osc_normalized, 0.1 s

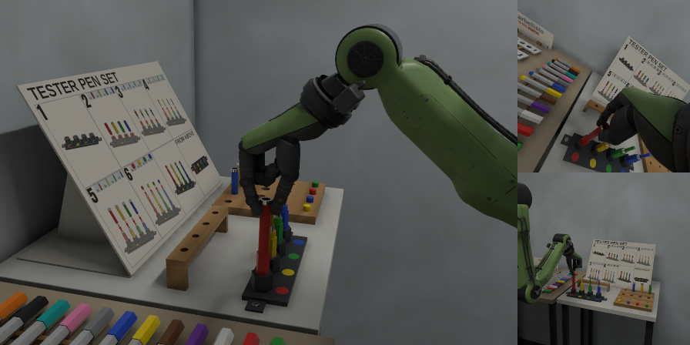R 443 -165 981, 3 0 -100, 100 -3 3, 0, tips 9 36 125, 22 56 126, 7 45 72, -10 41 64. Camera 269 366 1208, 31 -90 -31, -94 -34 3

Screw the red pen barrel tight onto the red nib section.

[0.000, 0.000, 0.000, 0.000, 0.000, 0.000, 1.00, 0.000, 0.000, 0.000, -0.009, -0.001, -0.002, 0.000, 0.000, 0.000, 0.000, 0.000, 0.000]
